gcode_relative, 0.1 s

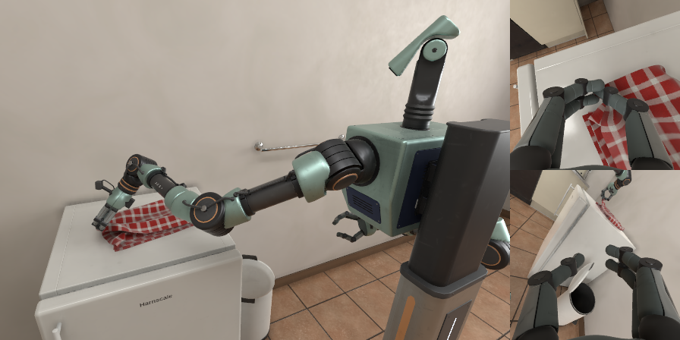R 277 -32 845, 32 94 -12, 70 -15 70, 30, tips 0 -24 145, 12 23 147, -12 23 146. L 489 780 926, 4 62 -79, 94 -29 -18, 0, tips 0 5 142, 12 4 135, -12 -1 136. Camera -395 687 1419, 83 -43 -35, -44 -90 4

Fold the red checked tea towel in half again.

T1 G91 G1 X0.0 Y0.0 Z0.0 A0.0 B0.0 C0.0 S30.4
T2 G91 G1 X5.7 Y-2.8 Z9.2 A-0.1 B0.1 C-1.2 S0.3
